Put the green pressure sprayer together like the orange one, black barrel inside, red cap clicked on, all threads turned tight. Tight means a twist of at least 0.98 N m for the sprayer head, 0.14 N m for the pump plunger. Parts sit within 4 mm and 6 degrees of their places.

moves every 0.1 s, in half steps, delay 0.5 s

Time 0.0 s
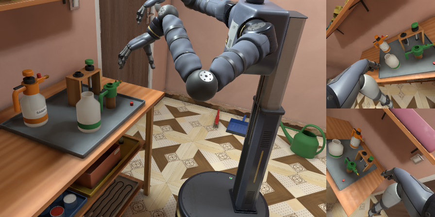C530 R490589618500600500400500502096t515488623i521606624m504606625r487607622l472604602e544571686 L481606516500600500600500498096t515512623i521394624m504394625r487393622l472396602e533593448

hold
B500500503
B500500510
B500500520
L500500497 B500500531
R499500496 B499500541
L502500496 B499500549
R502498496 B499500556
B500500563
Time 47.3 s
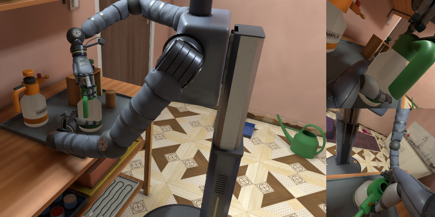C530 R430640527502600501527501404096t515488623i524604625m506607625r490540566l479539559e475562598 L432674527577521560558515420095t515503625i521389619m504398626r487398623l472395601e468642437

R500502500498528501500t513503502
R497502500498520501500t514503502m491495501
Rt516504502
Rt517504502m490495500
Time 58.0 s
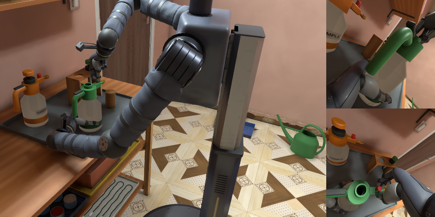C530 R436633539500600498449502586009t515534624i524558625m506559625r490543556l478542551e471559591 L432674527577521561559515420095t515503625i521388619m504398627r488398623l472395601e469642437

hold
L500500500
hold
hold
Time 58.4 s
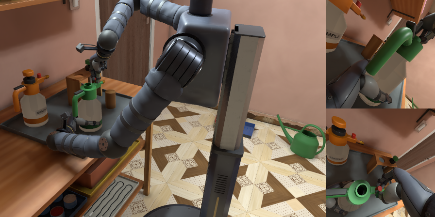C530 R436633539500600498449502586009t515534624i524558626m506559625r490543556l478542551e471559591 L432674527577521561559515420095t515503625i521388619m504398627r487398623l472395601e469642437

R500500500t501506498i499496499m500498499
R500498500t500501500i500499500m500499500
R500496500t500499500i500501500m500501500
R500494500t500498500i500503500m500503500
R500482500503500500500t500497500i500504500m500504500
R502470499t500494500i500507500m500507500r500499501l500499501
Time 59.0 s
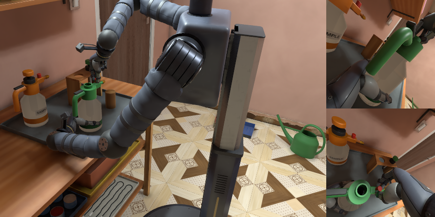C530 R436633539500600498449502586008t515535624i524558625m506558625r490543556l478542551e471559591 L432674527577521561559515420095t515503625i521388619m504398627r487398623l472395601e469642437

R509474493503500500500t500494500i500507500m500507500r500499502l500500503e501478494
R517486489m500505500r500498506l500499504e497478487
R517496486r500499504l501498506e495478484 Lt497467501i502508503
R517504486m501500500l501498503e494484482
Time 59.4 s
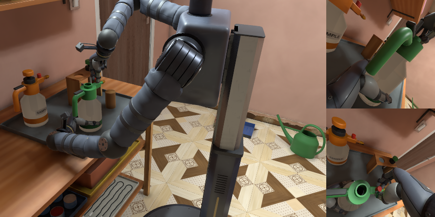C530 R436632539500600498449502586013t515532625i524560626m506560625r490543556l478542551e471558591 L432674527577520561559515420095t515503625i521388619m504398627r487398623l472395601e469642437

R511508491r501498503l501499502
R503512498r500498503l500500502
R500522500r500499503
R500530500r500500502
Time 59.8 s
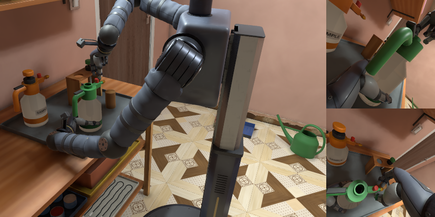C530 R439627537500600500449500586026t515526625i524567626m506568625r490541560l478541554e470553588 L432674527577520561559515420095t515503625i521388619m504398627r487398623l472395601e469642437

R504538499l501500501
R504546499r500501501
R503546498r500501501l501499501
R505542496i500504503r500501501
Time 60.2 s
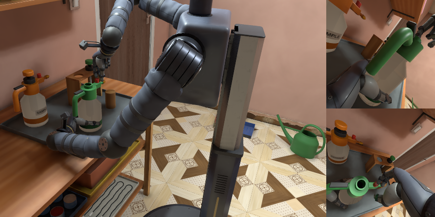C530 R440629536499600500449500586026t515526625i524567626m507567625r490539563l478540558e469553587 L432674527577520561559515420095t515503625i521389619m504398627r488398623l472395601e469642437

R505524496i501505503
R505504496
R500488497i501505503
R500476500
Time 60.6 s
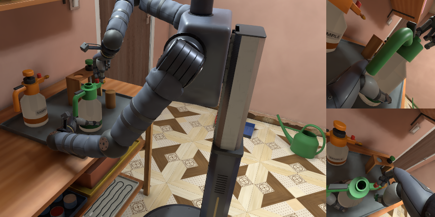C530 R440631536495600502450496586025t515526625i523564623m507567625r490540565l479540559e469554586 L432674527577521561559514421095t514503625i521389619m504398627r487397623l472395601e469642437

R500478500i500499500
R503490500
Ri500497499
hold
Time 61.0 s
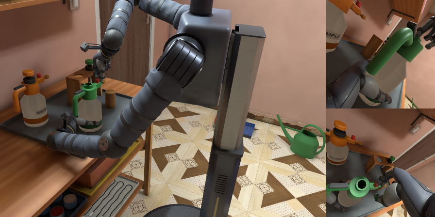C530 R441630536498600501449498586027t515526625i524568626m507567625r490540566l479539560e469553586 L432674527577520561559514420095t515503625i521389619m504398627r487397623l472395601e469642437

R497500502500498500500t500497500i500502499m500503500
R494500512500488500500t500489500i500511500m500512500 Lt499467501i500507503
R491500525500474500500t500482500i500519500m500519500
R483498549500454500500
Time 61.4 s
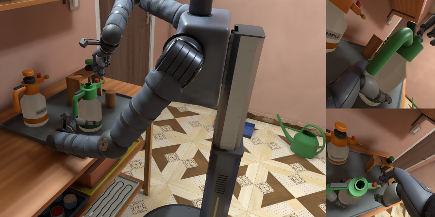C530 R441626536500600500449500586027t515526625i524568626m507567625r490540566l479539560e470552587 L432674527577521561559515420095t515503625i521389619m504398627r488397623l472395601e469642437

R474498574500438500500
R468496592500446500500
R463496602498464501500e596506580
R460496605498482501500
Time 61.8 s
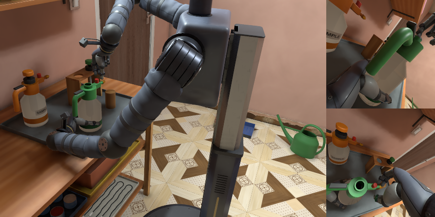C530 R440626537500600500443500582039t515520625i524574626m507574626r490540566l479539560e473551591 L431674527577520561559515420095t515503625i521388619m504398627r488397623l472395601e469642437

R460496605
R460498605
R460496605
R461496602
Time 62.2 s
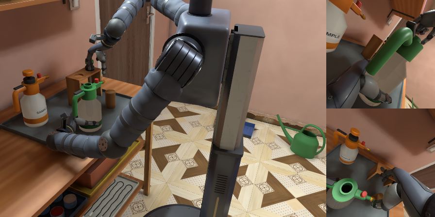C530 R433626554500600500417500555064t515508625i524586626m507586625r490540566l479539560e492552611 L432674527577521561559515420095t515503625i521388619m504398627r487397623l472395601e469642437

R464498597
R472506578
R478514556e504504502
R488516530
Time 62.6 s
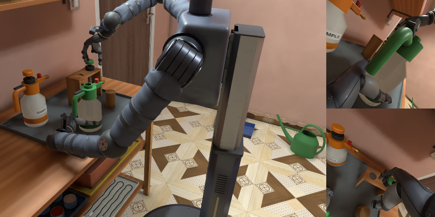C530 R424625577500600499414501551064t515508625i524586626m507587625r490540566l479539560e505555619 L431674527577521561559515420095t515503625i521388619m504398627r487397623l472395601e469642437

R493512511
R500508503
hold
hold
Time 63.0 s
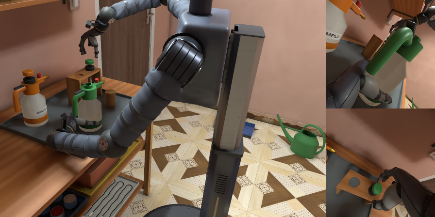C530 R417626596500600499414501551064t515508625i524586626m507587625r490540566l479539560e508557621 L432674527577521561559515420095t515503625i521388619m504398627r487397623l472395601e469642437

hold
R499512498502500499500t500504500i499496500m500495500
R498526497
R499532498t500504500m500495500
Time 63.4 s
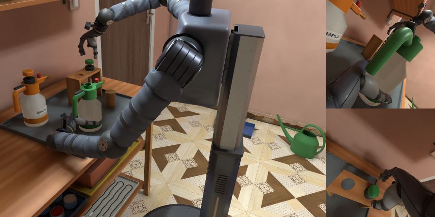C530 R415628599500600499414500551064t515508625i524586626m507587625r490540566l479539560e508558621 L431674527577520561559515420095t515503625i521388619m504398627r487397623l472395601e469642437

R500532500t500504500i500496500m500495500
R500520500t500504500i500496500m500495500
R500508500501500502500i500496500m500495500
Rt500504500i500495500m500495500
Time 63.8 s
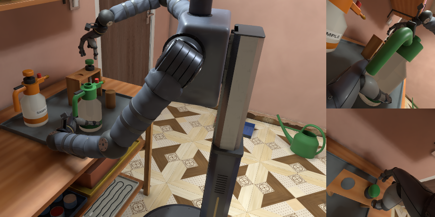C530 R415631599500600500414500551058t515510625i524584626m507583625r490540566l479539560e507559620 L432674527577520561559515420095t515503625i521388619m504398627r487397623l472395601e469642437

Rt500504500i500495500m500495500
Rt500504500i500494500m500495500
Rt500504500i500494500m500495500
Rt500504500i500494500m500495500
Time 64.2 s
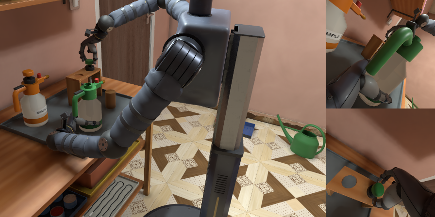C530 R415635599500600500414500551049t515514625i523579626m507577625r490540566l479539560e506560620 L432674527577520561559515420095t515503625i521388619m504398627r487397623l472395601e469642437

Rt500505500i500494500m500495500
Rt500500499i500493500m500500499
Rt500509498i500495498m500496498
Rt502525494i499489497m499489496r500500498l500500498
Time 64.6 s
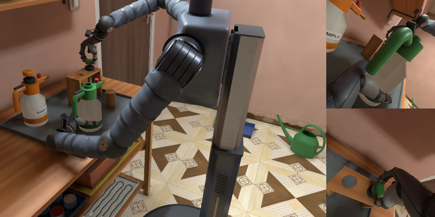C530 R415636599500600500414500551038t515519625i523573626m507571625r490540566l479539560e506560620 L432674527577520561559515420095t515503625i521388619m504398627r487397623l472395601e469642437

Rt504539487i498484494m499483494r500500497
R502496499t505540485i497481494m499482493l501500497
R502490499t504540485i497480493m499481492r500500497
R502470499501500502500i497479493r500500497l501501497
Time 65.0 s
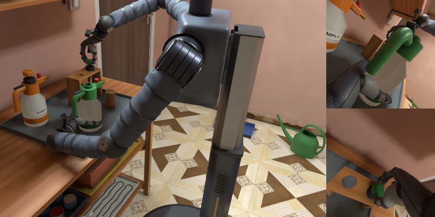C530 R415635599500600500414500551035t515518624i524568626m507569625r490540566l479539560e506560620 L432674527577520561559515420095t515503625i521388619m504398627r487397623l472395601e469642437

R503446498502500503500
R509430495502500506500r500500497l500500498
R511426494503500508500l500500498
R509440495502500506500r500501497l500500498e520478502
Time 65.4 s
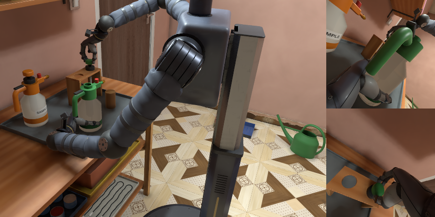C530 R415635599500600500414499551032t515522624i523569625m506568625r490540563l479539557e506560620 L431674527577520561559515420095t515503625i521388619m504398627r487397623l472395601e469642437

R506462498502500503500
R503484498l500501498
Rr499501498
hold
